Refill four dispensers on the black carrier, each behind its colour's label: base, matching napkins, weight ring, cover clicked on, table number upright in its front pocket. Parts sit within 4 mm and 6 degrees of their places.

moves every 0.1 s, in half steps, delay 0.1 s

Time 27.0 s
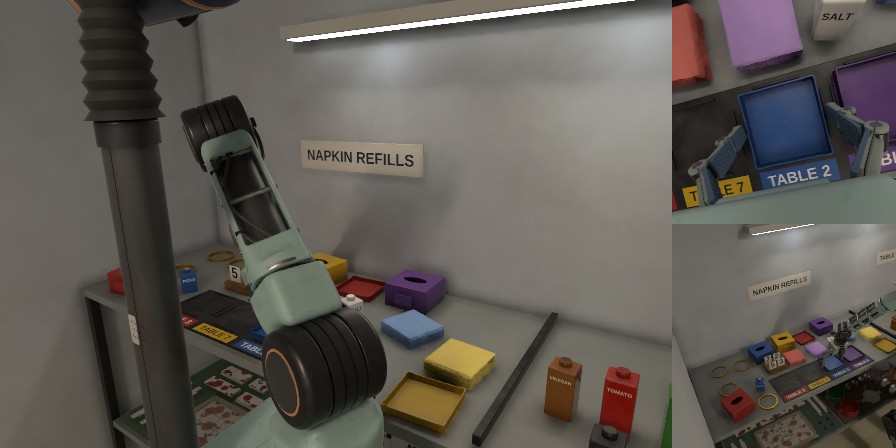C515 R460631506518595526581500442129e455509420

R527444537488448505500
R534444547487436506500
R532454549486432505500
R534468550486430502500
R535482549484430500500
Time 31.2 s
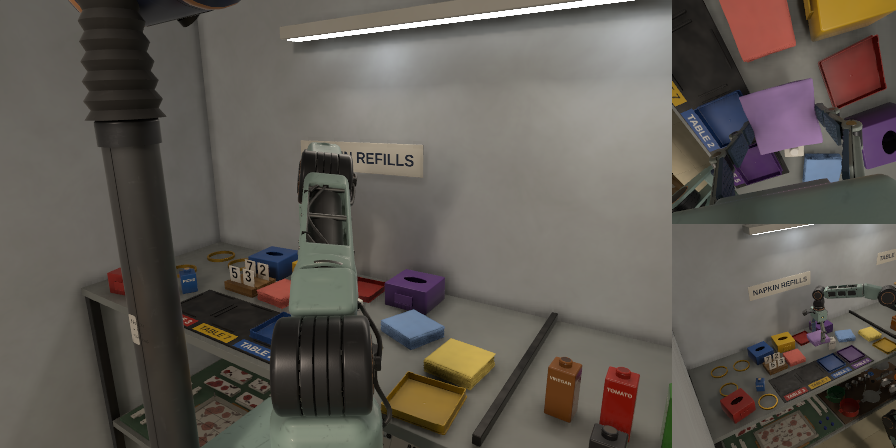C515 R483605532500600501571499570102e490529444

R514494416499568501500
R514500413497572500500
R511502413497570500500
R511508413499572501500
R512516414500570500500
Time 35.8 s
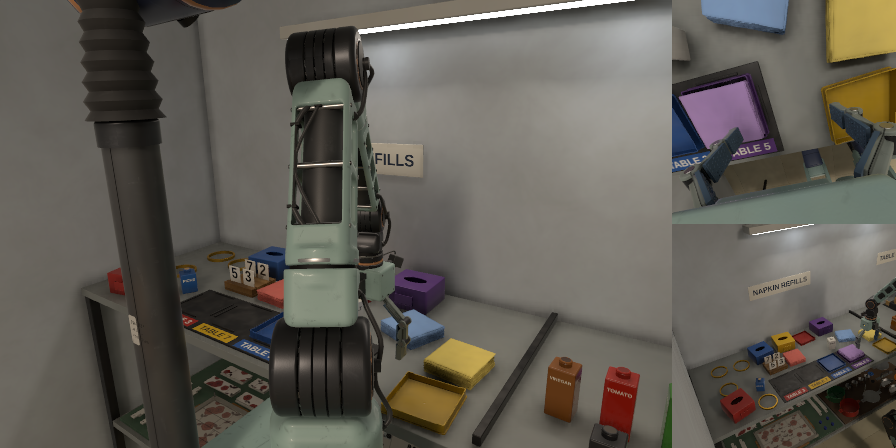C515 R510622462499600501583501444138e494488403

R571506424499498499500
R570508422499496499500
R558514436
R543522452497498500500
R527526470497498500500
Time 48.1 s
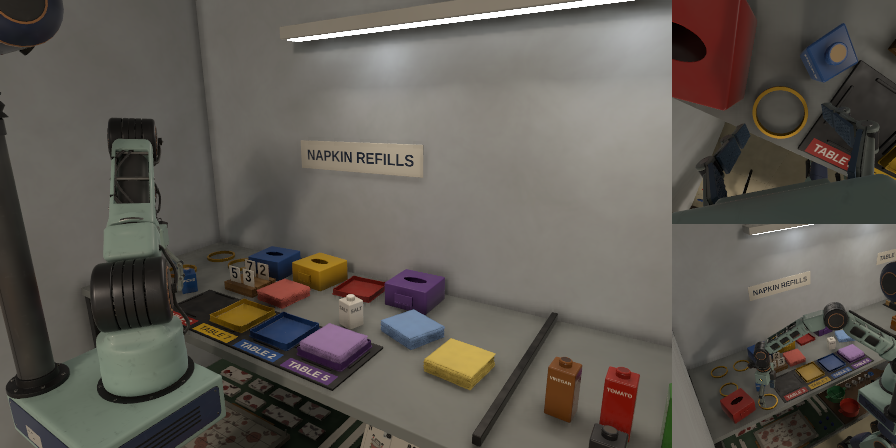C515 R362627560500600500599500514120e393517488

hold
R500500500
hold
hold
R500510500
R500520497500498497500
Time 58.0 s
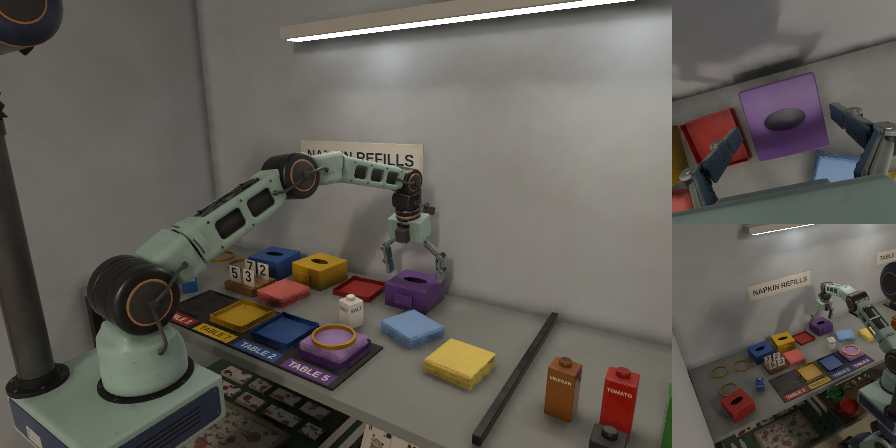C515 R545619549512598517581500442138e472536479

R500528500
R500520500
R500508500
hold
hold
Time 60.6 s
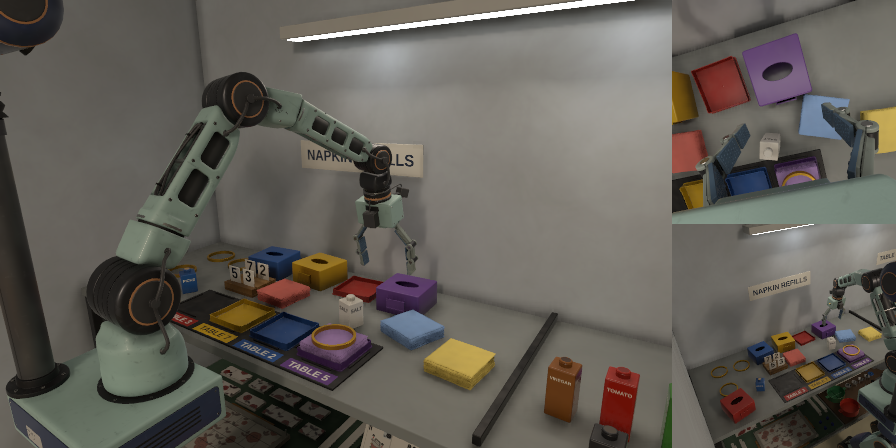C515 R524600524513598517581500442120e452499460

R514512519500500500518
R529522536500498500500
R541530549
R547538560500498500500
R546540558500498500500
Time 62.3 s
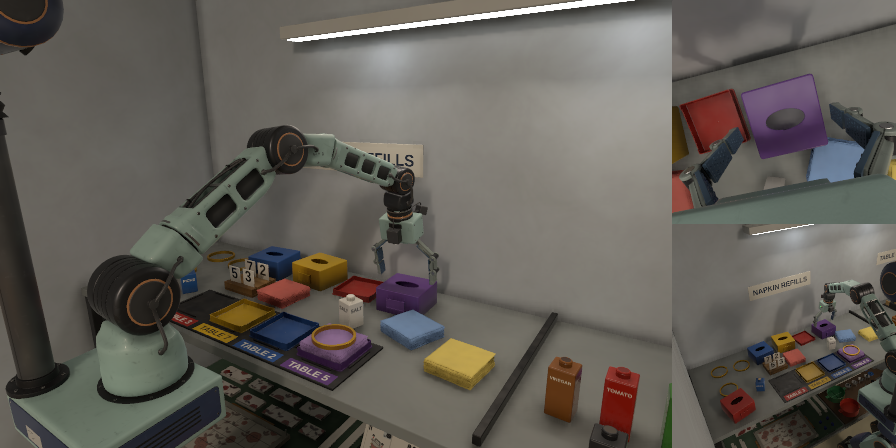C515 R538616542512598518583500444138e467522474

R500532500
R500534500
R500528500
R500518500
R500510500
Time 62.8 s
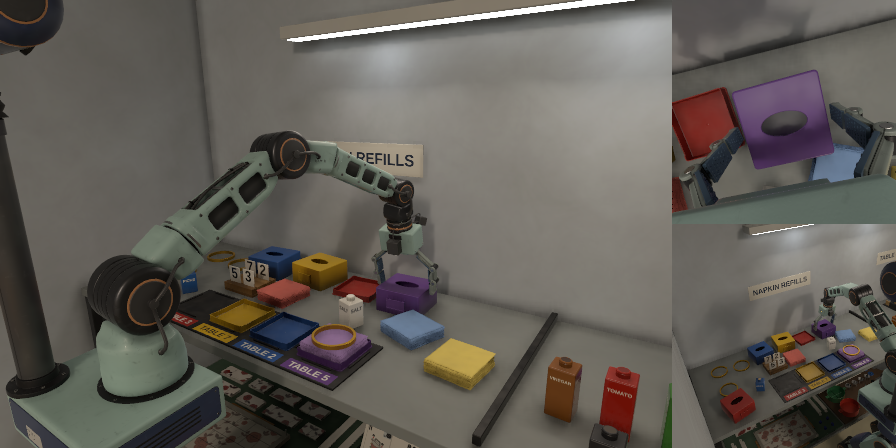C515 R538624542512598517583499445138e468525476

hold
hold
R500498500500500500482
hold
hold
hold
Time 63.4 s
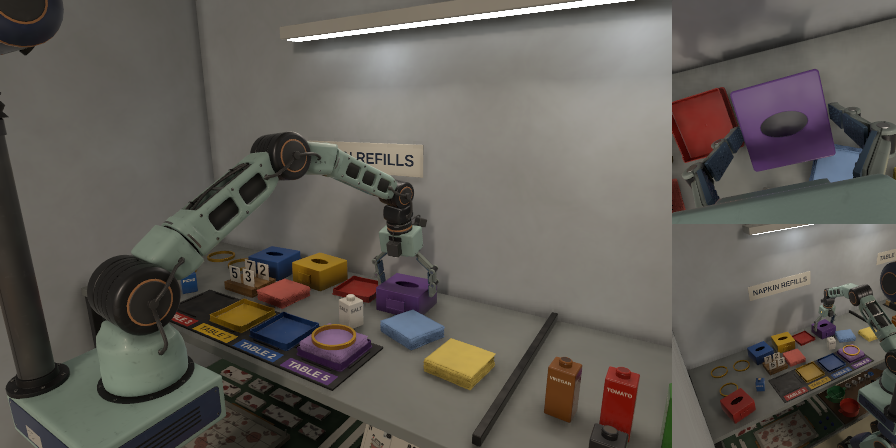C515 R538625542512598517583499445131e468525476

hold
hold
R500500500500500500495
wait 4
R500484500
R499464498
R495436494
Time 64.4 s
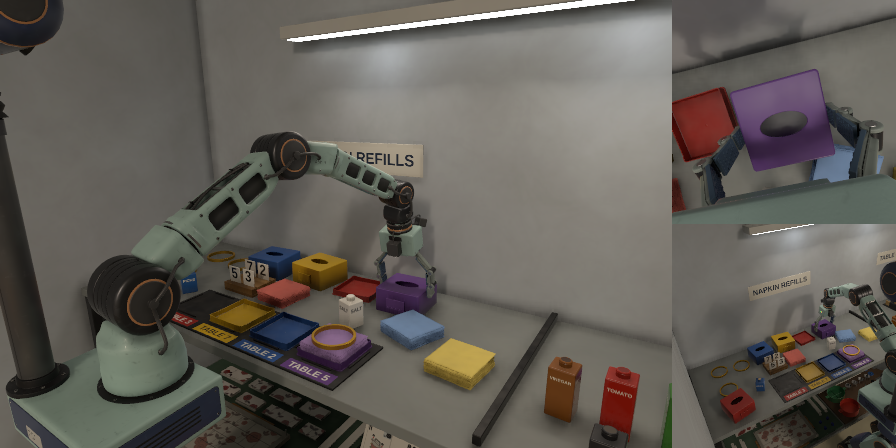C515 R538624542512598517583500445124e468525476

R485420483
R470420463
R453432443498502501500
R441446430
R436460421498502501500
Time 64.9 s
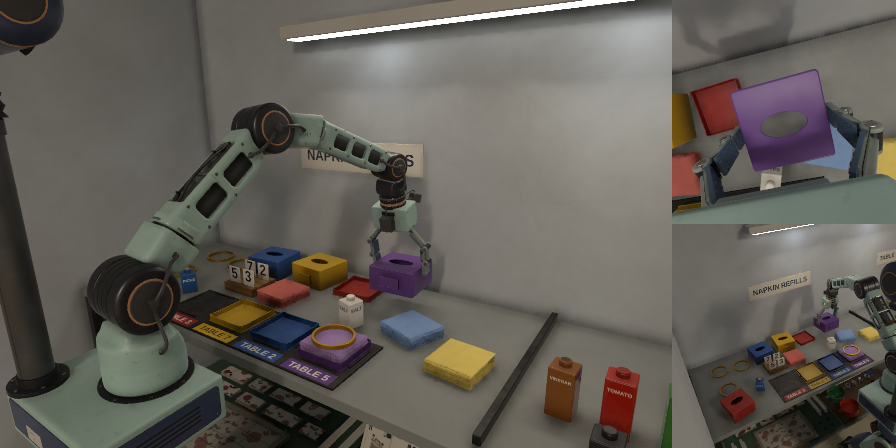C515 R532605535512598517583499444124e460509468

R433478418
R430492415498502501500
R429500413
R430500415500502503500
R429500416
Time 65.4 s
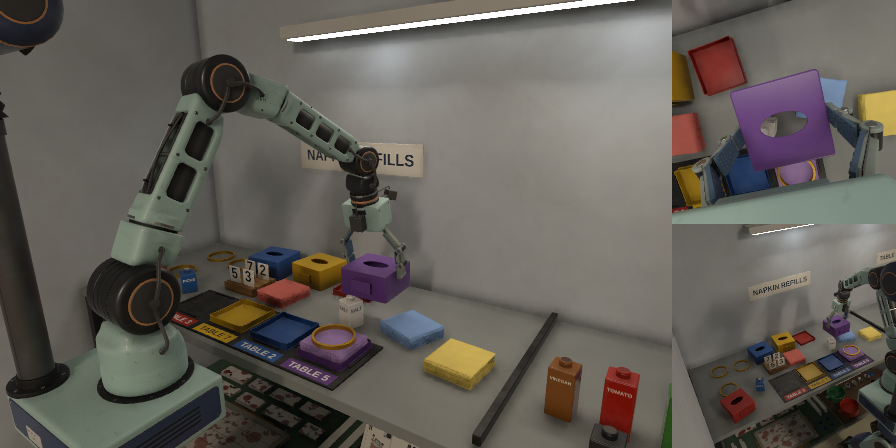C515 R514600512513598517582499443124e445491451

R429502416497502503500
R433510418
R438520424498502501500
R449536439
R465546457
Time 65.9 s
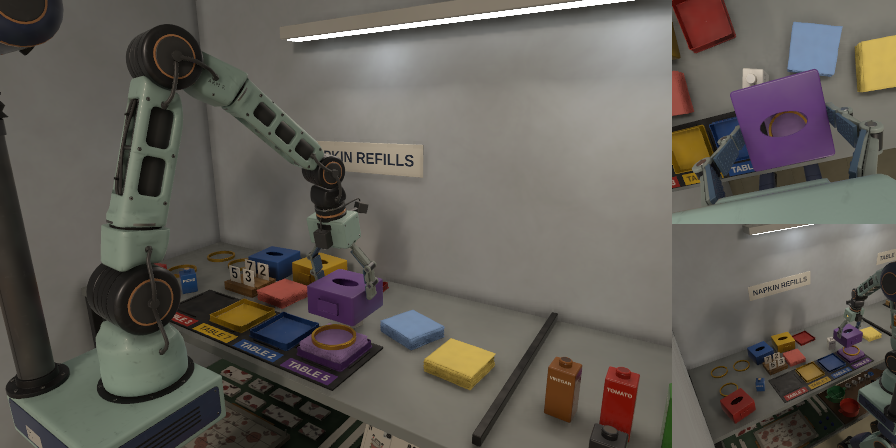C515 R496602490513598517581500442124e431482434

R480542475
R489528488
R496514495
hold
R500498500
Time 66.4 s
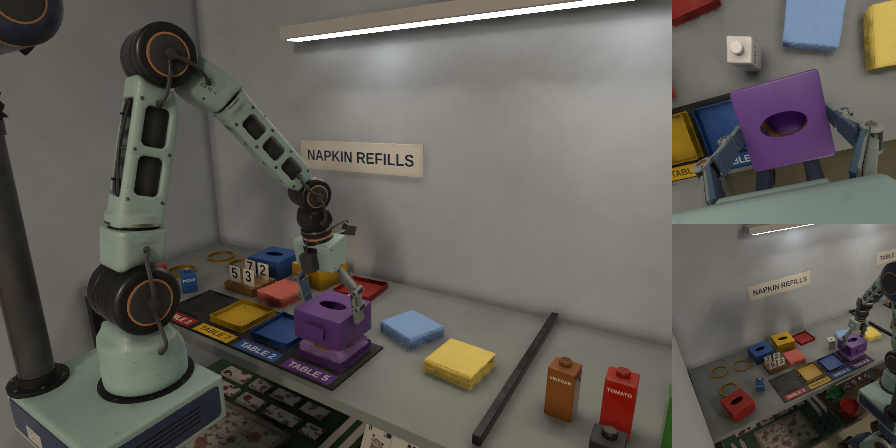C515 R490611483512598517581500441124e431482433

hold
hold
hold
R501508502500502500500
R503520503
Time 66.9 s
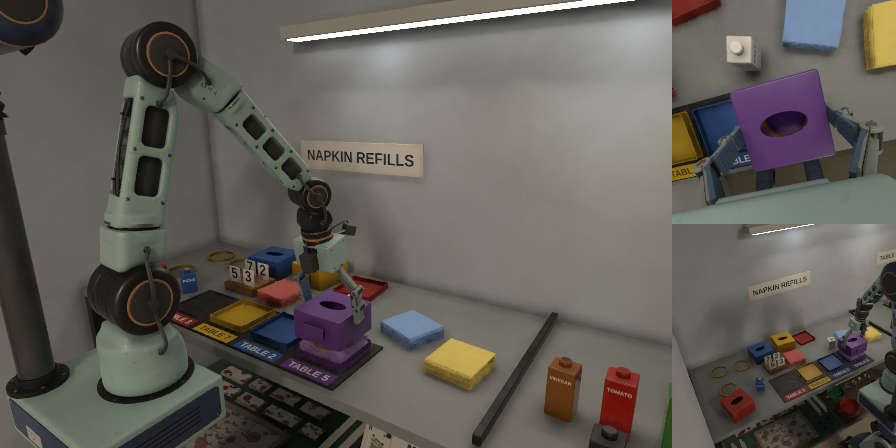C515 R490611483512598517581500441124e431482433

R500530503
R500534500
R500532500
R500528500
R499522498
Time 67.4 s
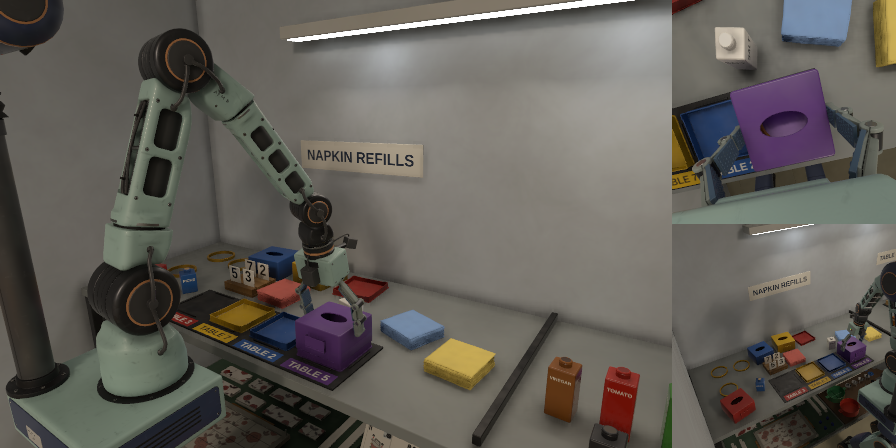C515 R490619484512598517580500441124e435484438

R499516498
R500508500
hold
hold
R500506500500500500490
R500510500
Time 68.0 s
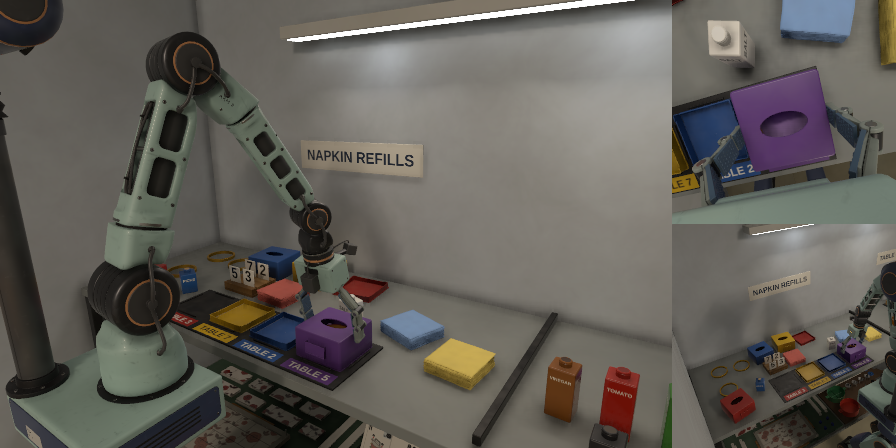C515 R490622484513598517580500441124e437485440

R500514500
R500520500
R500522500
R500524500
hold
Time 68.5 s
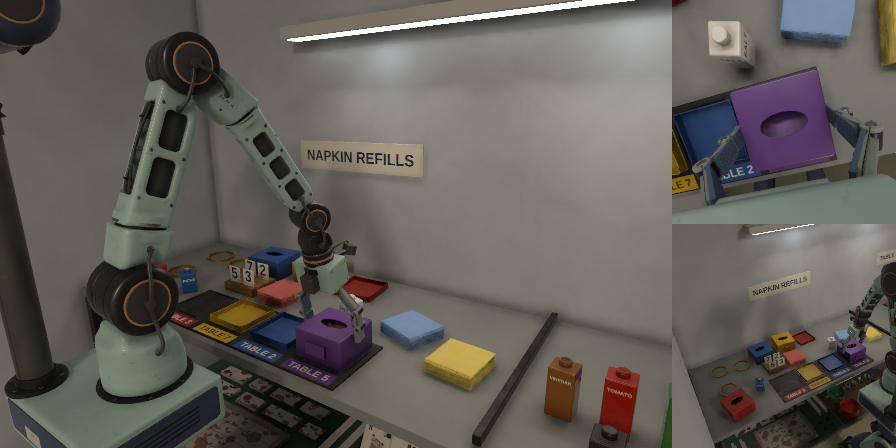C515 R490622484513598517580500441124e438485440

hold
hold
R500516500
R500512500
R500506500
R501504502498500501510
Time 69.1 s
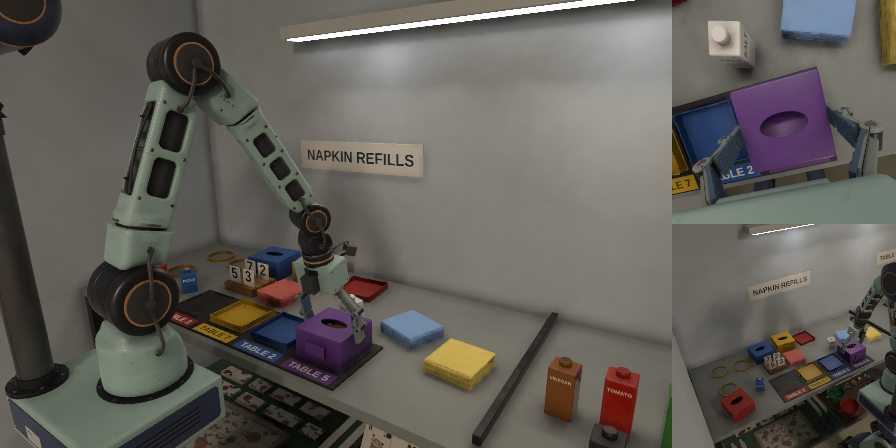C515 R490622484513598518580500441124e438485440

R501502502
R501502502498500501500
hold
R502496499
R502472499
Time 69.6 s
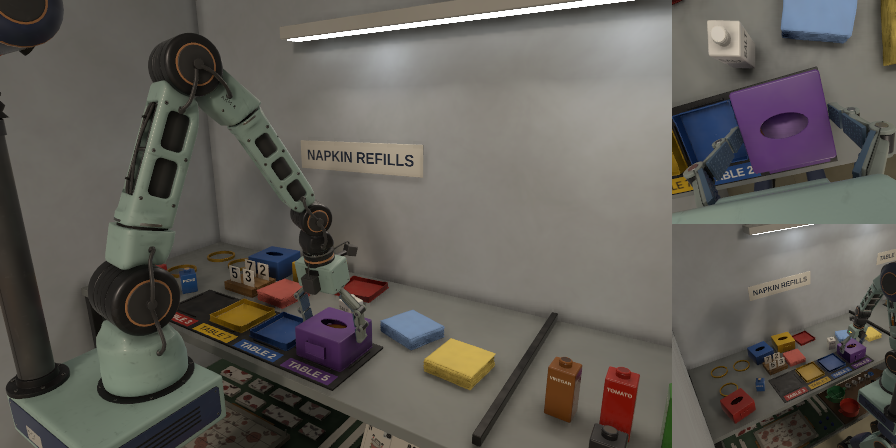C515 R490623484512598517581500441134e438485440

R500450500
R502452506
R505468509
R507484508
hold
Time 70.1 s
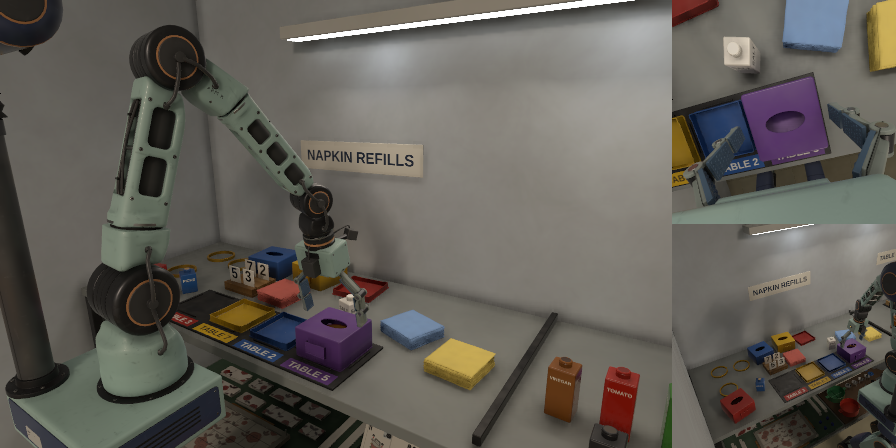C515 R491613485512598517580500441134e433483436

hold
R500500500500500500460
R500500500500500500460
R500500500500500500460
R500500500500500500464
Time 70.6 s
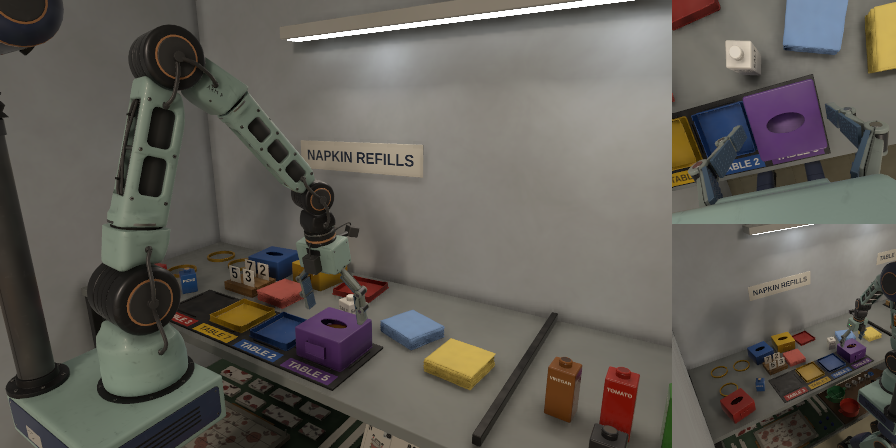C515 R492612485512598517580500441124e433482436

hold
hold
R498502501
R498508501
R500514500
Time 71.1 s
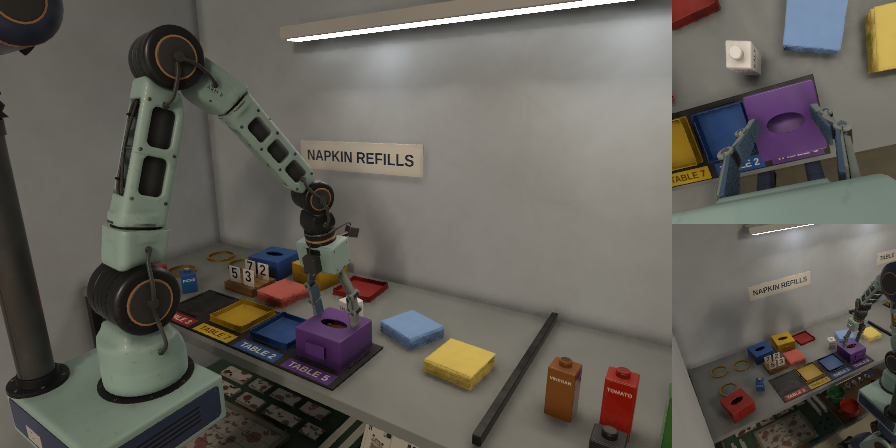C515 R491612485512598517580500441088e433482436

R502516499
R500518500
R500524500
R500528500
hold
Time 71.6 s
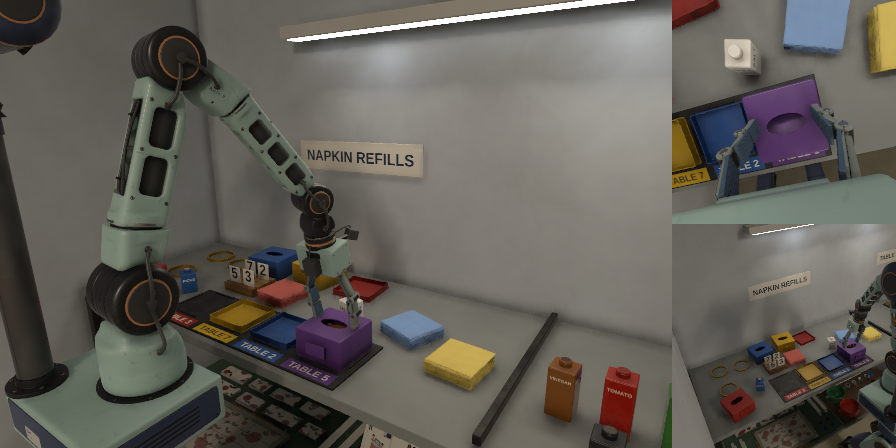C515 R491614485513598517581500441090e434483437

R500526500
hold
hold
R500512500500500500510
R503496500498500501509
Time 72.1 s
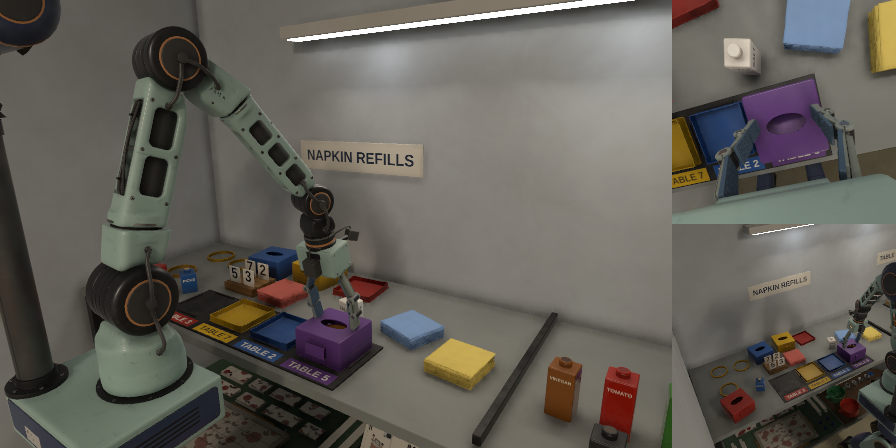C515 R491614485512598517581500441090e434483437

R511476504497502500500
R525462510497506500528
R547474520495512504500
R570494529494518505500
R586508534492520507500e555536569
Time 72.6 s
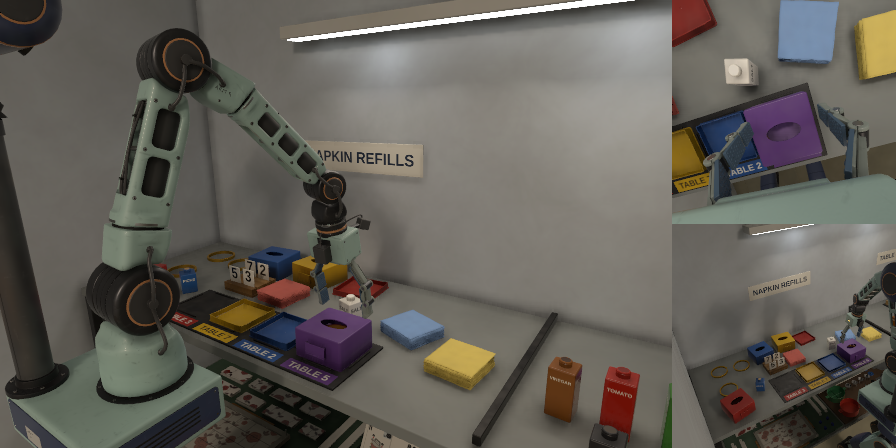C515 R499609488511599513577500436116e435484438

R590514535491522508500
R592518538491522508500
R590522535492522507500
R587528535495522507500
R581536535495520507500
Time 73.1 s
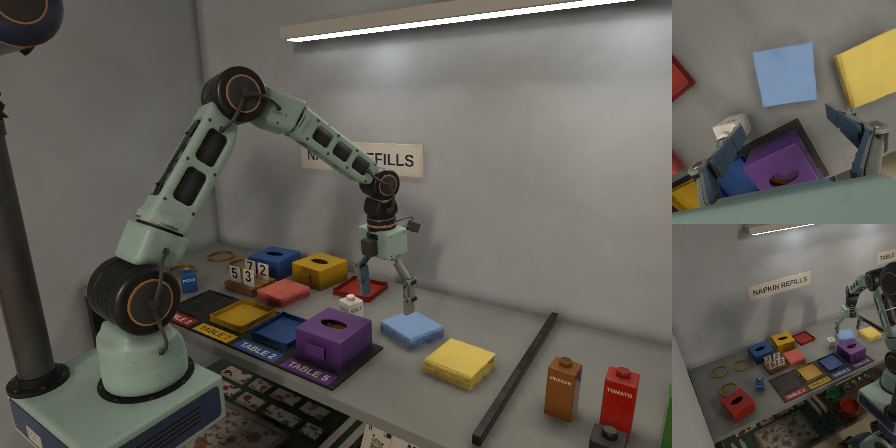C515 R523613498504600503562500421129e452497457

R563544527497516505500
R546548518497512503500
R525538510
R512524505502502499500
R504510502
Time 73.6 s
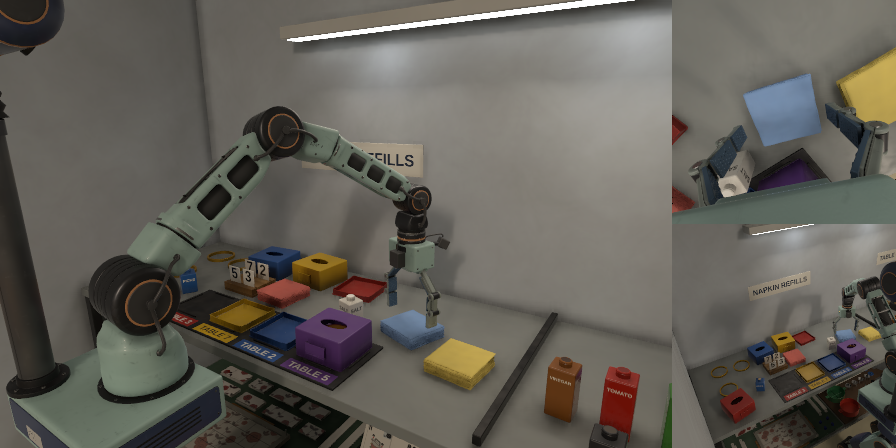C515 R536624504500600499553500415129e467514467

hold
hold
hold
hold
R499512498498496501500
R499522498498494501500
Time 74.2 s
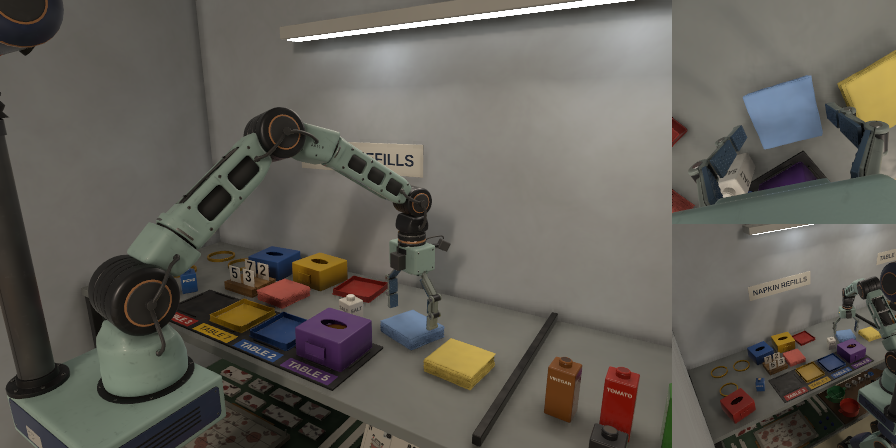C515 R536625504500600500553500415129e467514467

R500526497
R500520500
R500512500
hold
hold
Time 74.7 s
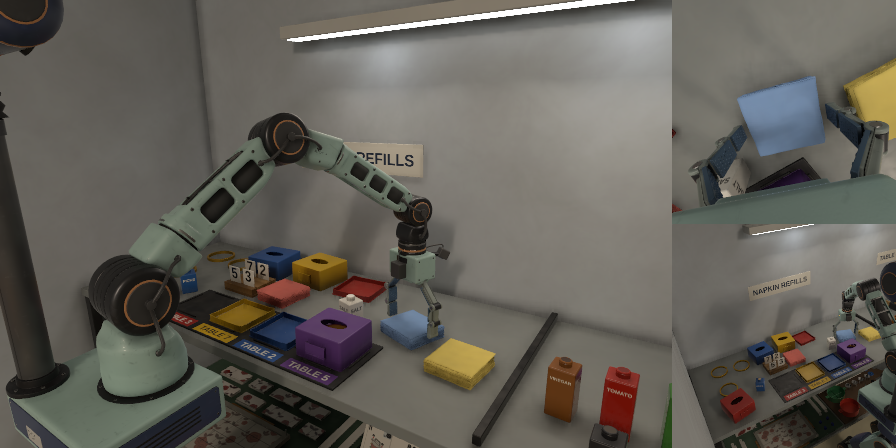C515 R536630504500600500555500416129e469517468

R500500500500500500472
hold
hold
hold
hold
hold
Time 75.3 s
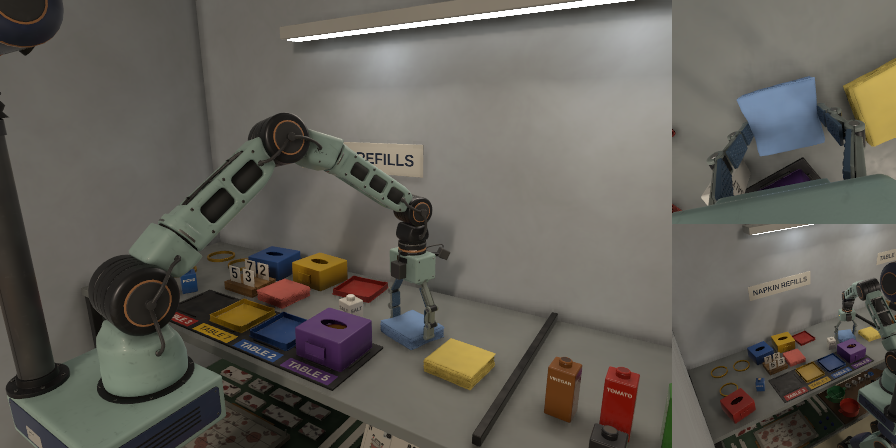C515 R536630504500600500555500416102e469517468

hold
hold
R497488500
R493470501500498500500
R477444501500496500500
R464424502500496500500
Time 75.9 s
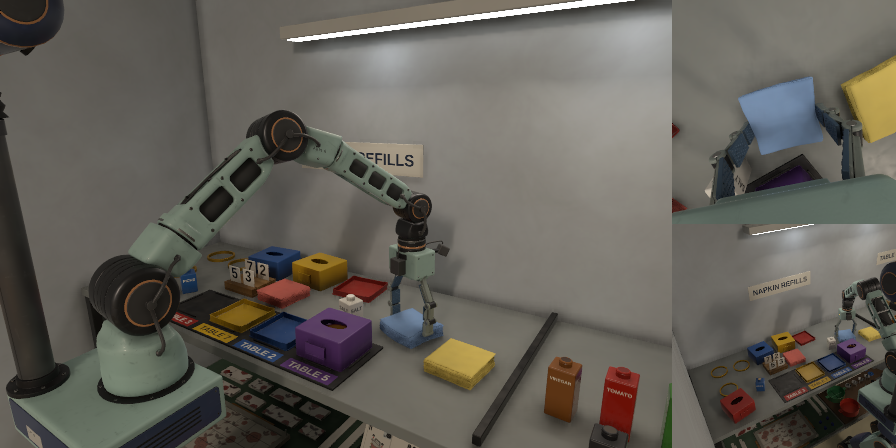C515 R535627504500600500555500417101e468515467

R452416503500494500500
R440420502500492500500
R428432502500490500500
R418452503498488501500
R409474503498488501500
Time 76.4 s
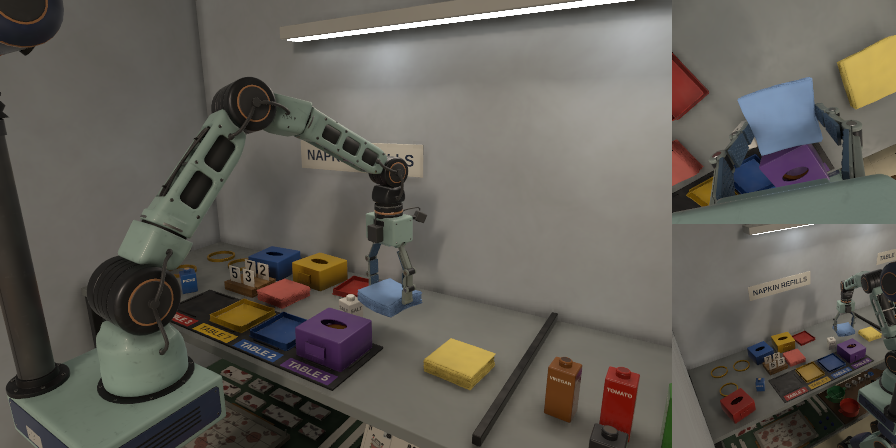C515 R521607504501600500561500420101e454500460

R399490503498486501500
R396498503498486501500
R395500505498486501500
R396502503500486503500
R396506503501486502500
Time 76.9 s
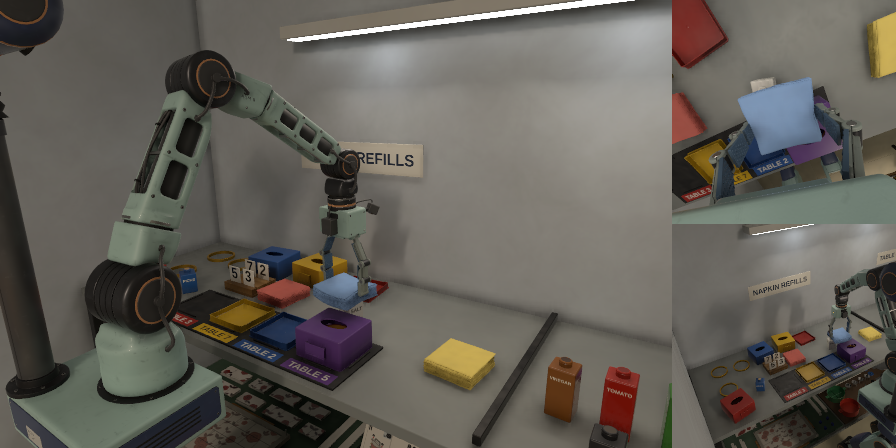C515 R494603505501600500570499429101e438489453

R400514505500486500500
R400520505498486501500
R410530504500488503500
R426540504500490503500
R449552502500492503500
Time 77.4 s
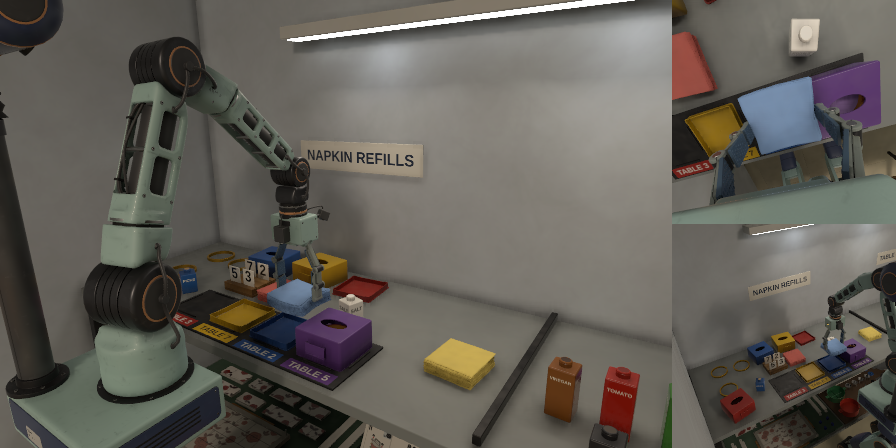C515 R468608506501600500579499438101e428485447

R472556501500496500500
R489546499
R496530498
R500512500
R500504500
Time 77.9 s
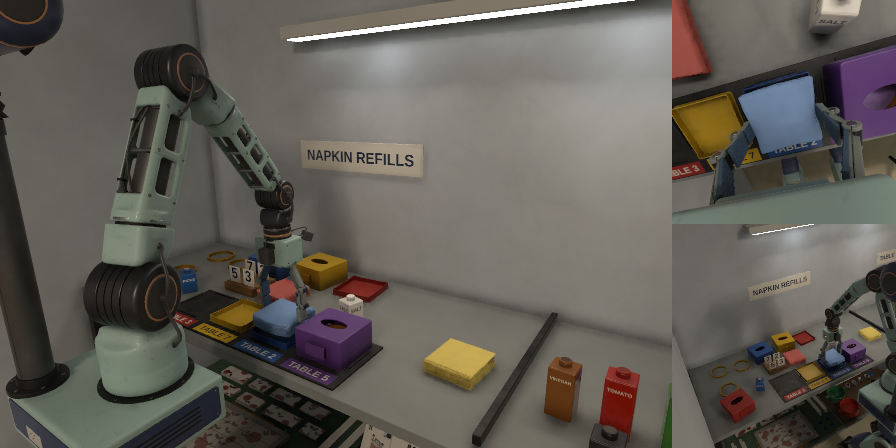C515 R460620506501600500581499441101e429487453

hold
hold
hold
R500506500
R500516500
R500526500
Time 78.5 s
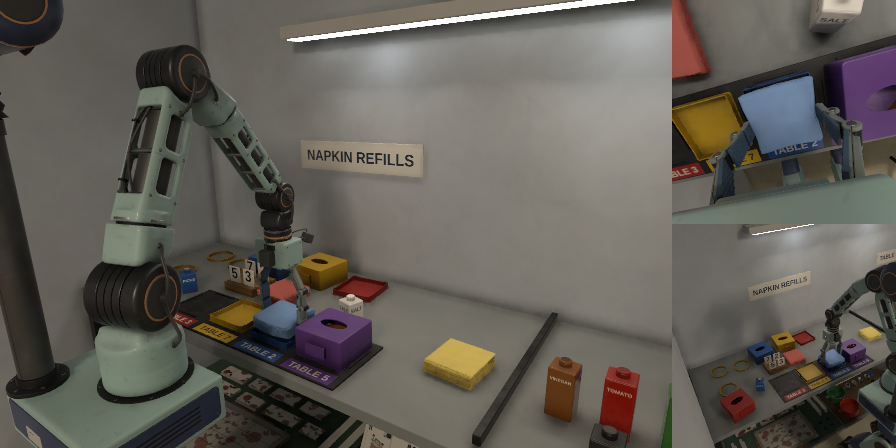C515 R460621506500600500581500441101e429488453

R500530500
R500524500
R500514500
R500506500
hold
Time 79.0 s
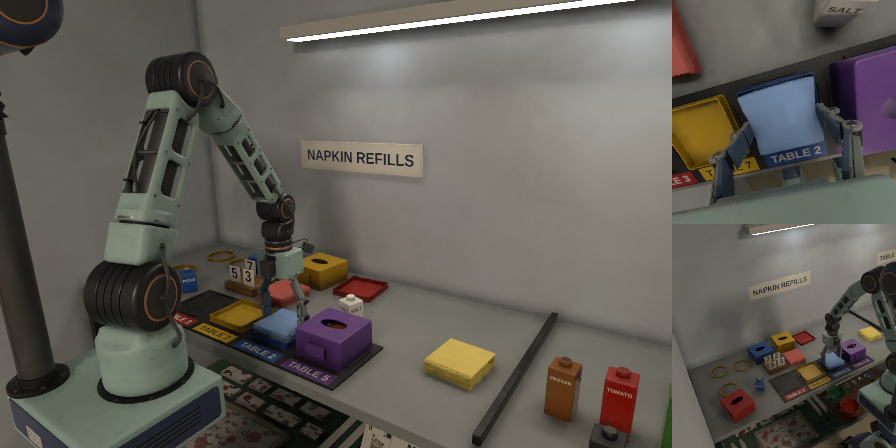C515 R460627506500600500581500441102e431490458

hold
R500502500500500500517
hold
hold
hold
hold
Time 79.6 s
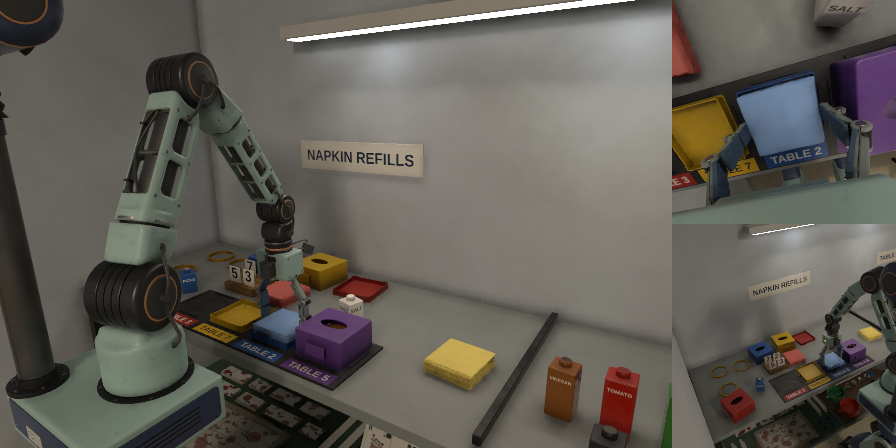C515 R460628506500600500581500441119e431490458

hold
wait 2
R500484500
R501466502
R507448508
R514438519500500500514
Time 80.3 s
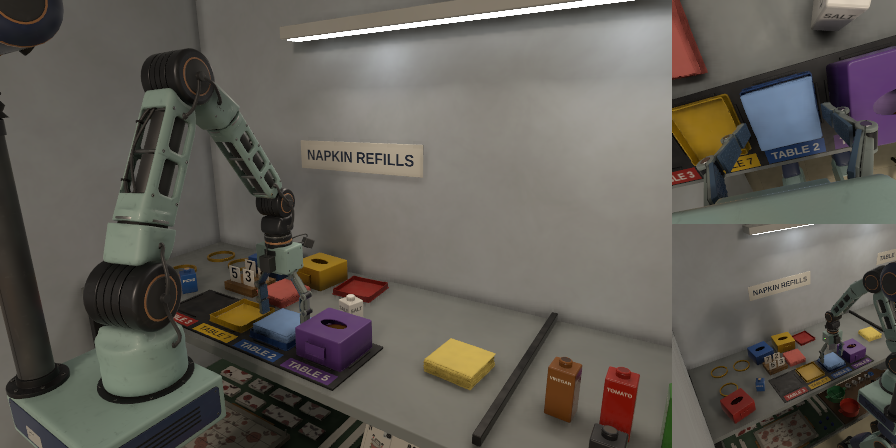C515 R460623506500600500581500441119e430489455

R531448542503500497500
R549466561506498498500
R560478578506498498500
R564482582506498495500
R564486585506498495500
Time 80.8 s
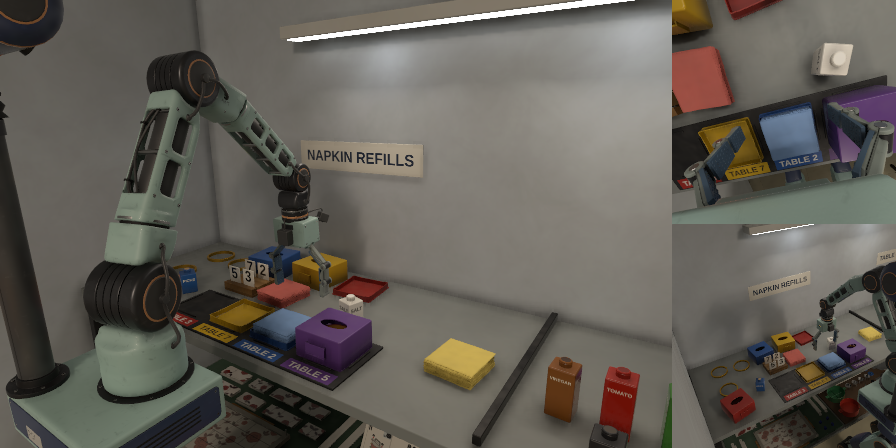C515 R472611521502600504581500442133e432489456

R567492588509498495500
R569500588509498495500e529542554
R568504587508496493500
R565508586508496493500
R567512585510498494500
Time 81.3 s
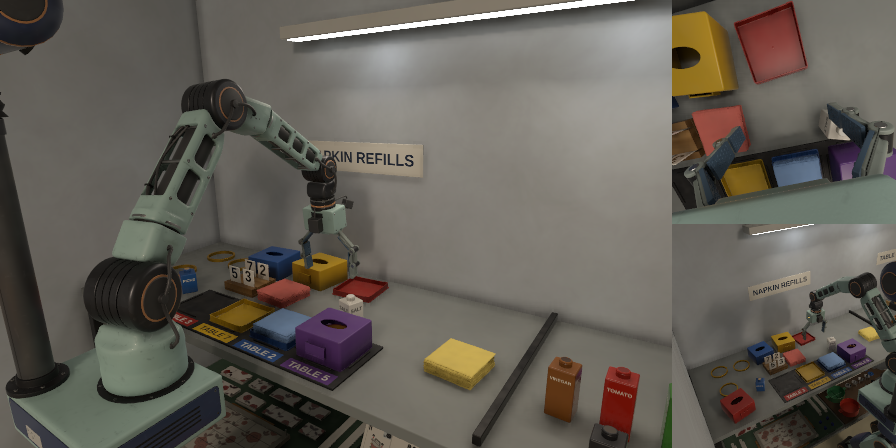C515 R489611545506599509583500444133e440501471

R568512587510498494500
R564514585509498495500
R555520572507498496500
R542528554507498496500
R526528536
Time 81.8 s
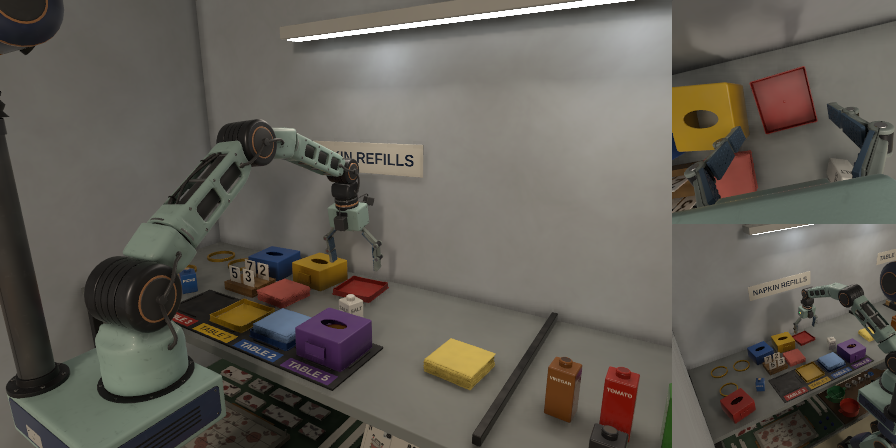C515 R506615566510598515584500446133e451519484

R513524518503500497500
R505512506
hold
hold
hold
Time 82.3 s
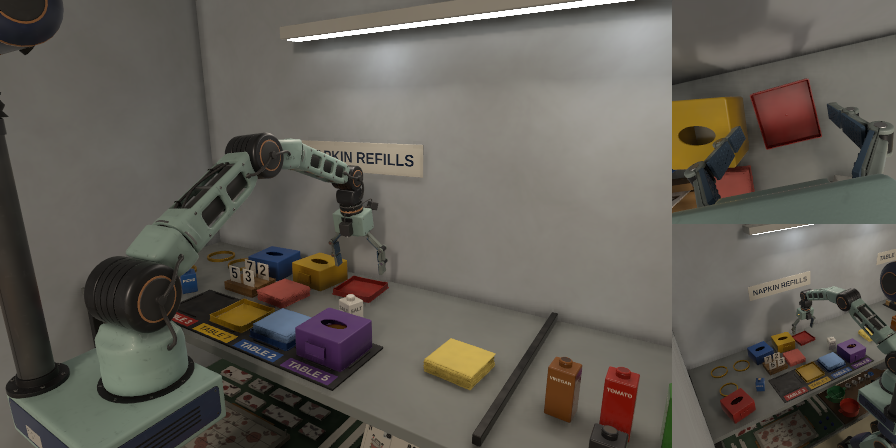C515 R508619569511598517584500446133e454526487

hold
R502508499502500499500
R503518497502498499500
R502530499
R500538500
R500534500
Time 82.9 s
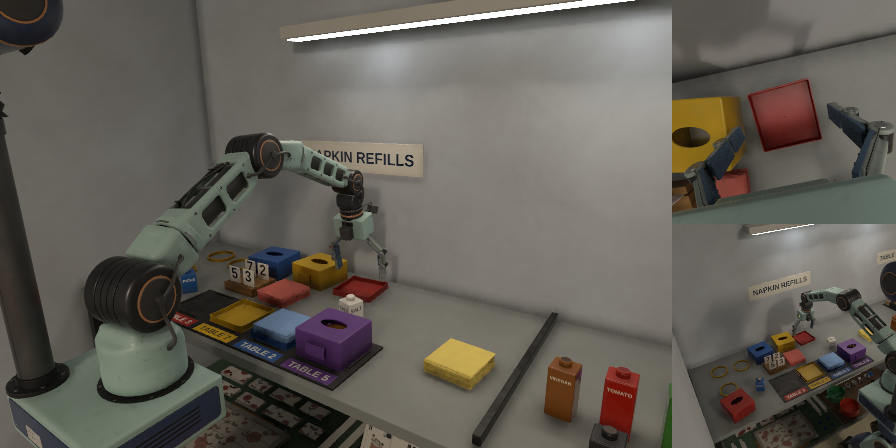C515 R509622569511598518585500447133e454527487

R500522500
R500508500
hold
hold
hold
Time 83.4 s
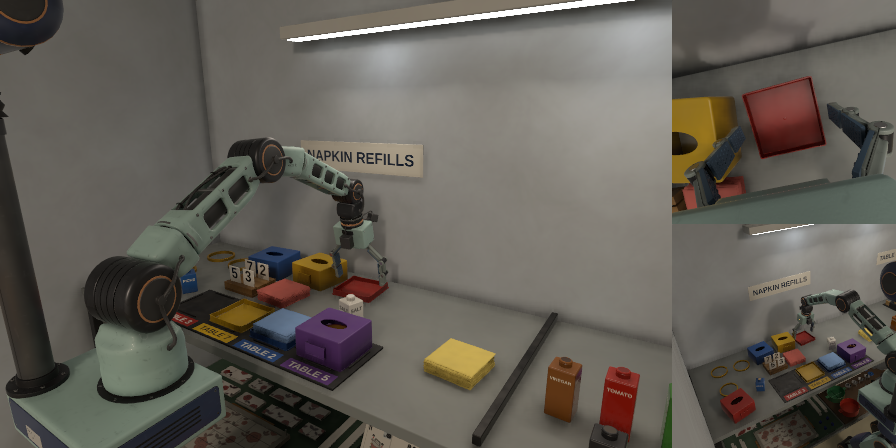C515 R509627569511598518585500447133e455529488

hold
R500512500
R498524501
R498528501
R498522501
R500512500
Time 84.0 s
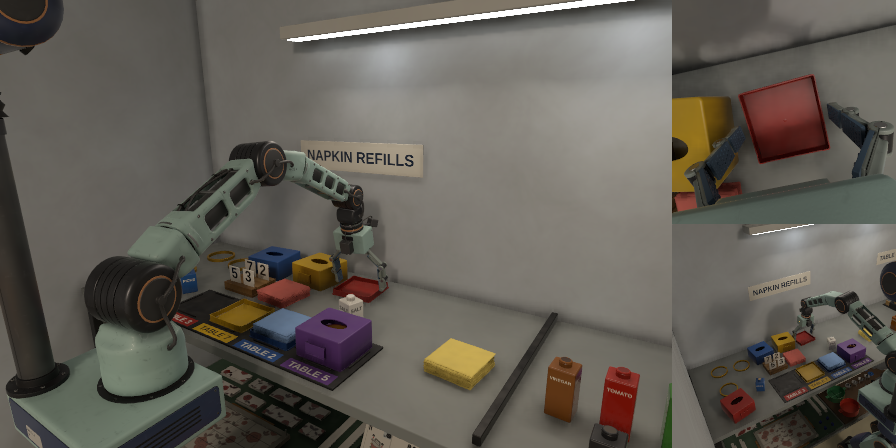C515 R508632569511598518585500447133e455530489

hold
hold
R500500500500500500482
hold
hold
hold
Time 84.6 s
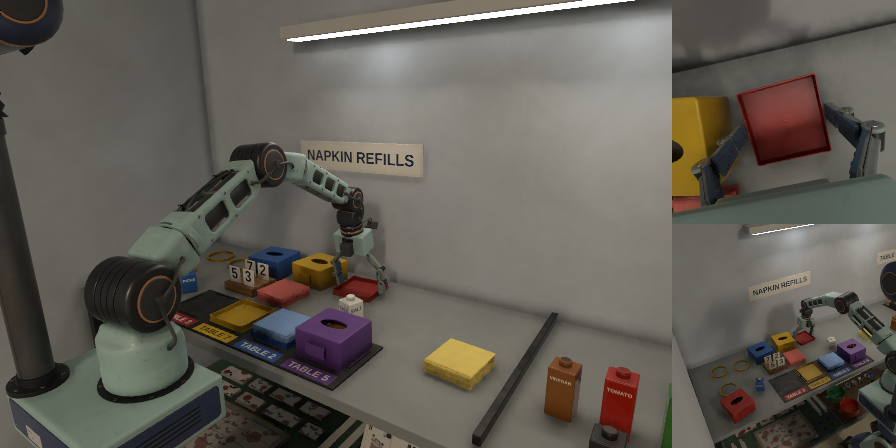C515 R508633569511598518585500447120e455531489

hold
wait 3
R500486500
R500466500
R500438500
R496422498
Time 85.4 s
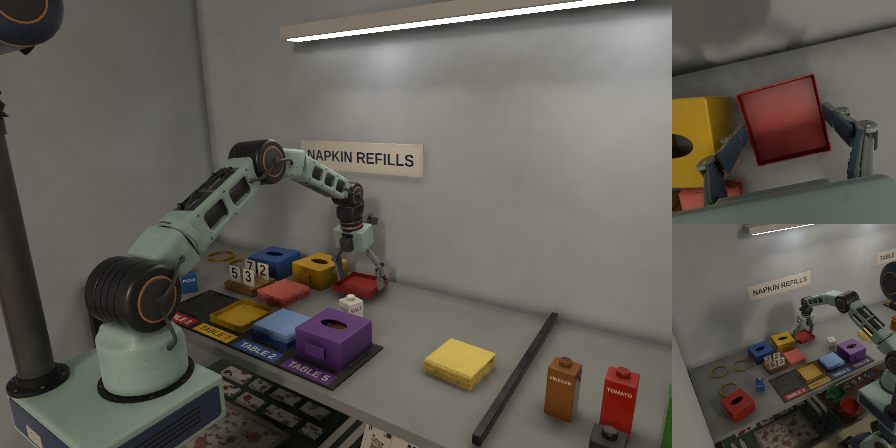C515 R508628569511598518585500447119e455529488

R483426496
R465444494498502501500
R440470489
R416484486
R403492484499502498500
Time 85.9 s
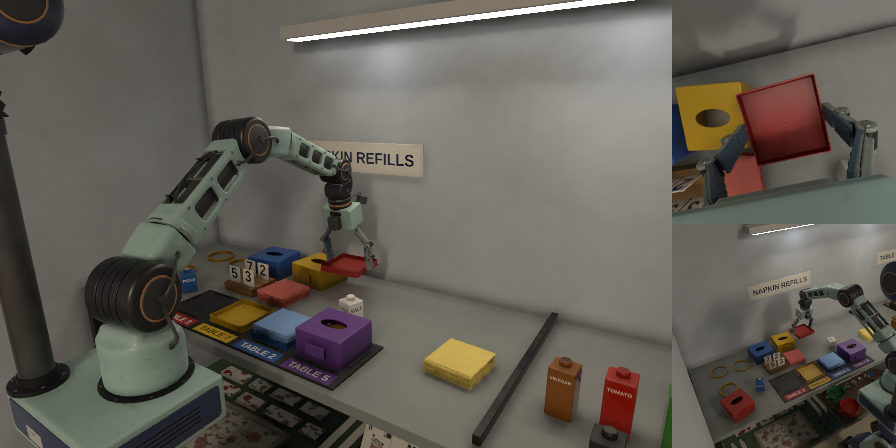C515 R498613567511598518584500446119e449518484

R398496484
R396498482498502501500
R396496482
R398496484498502501500
R398496484
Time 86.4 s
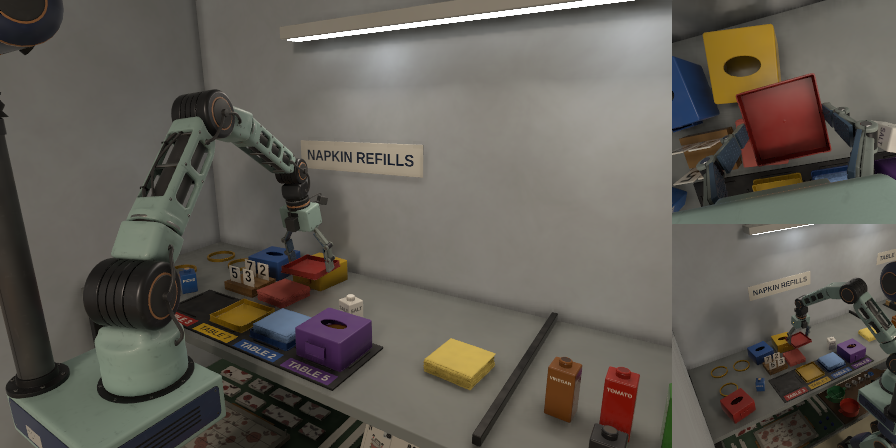C515 R471612562512598517583500445119e432505479

R395496483500502500500
R396496482
R396498482
R395498483498502501500
R398498484
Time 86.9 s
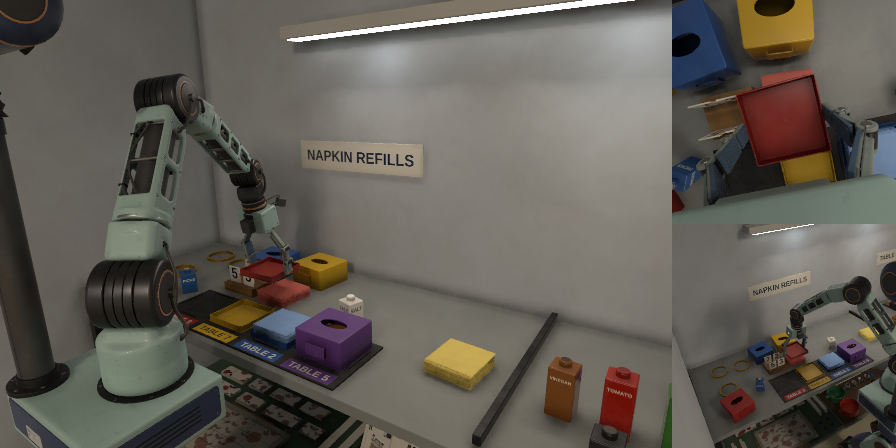C515 R442611558512598517582500443119e418498473

R396502482
R399510482
R400520484501502502500
R405536485
R410548486498502501500
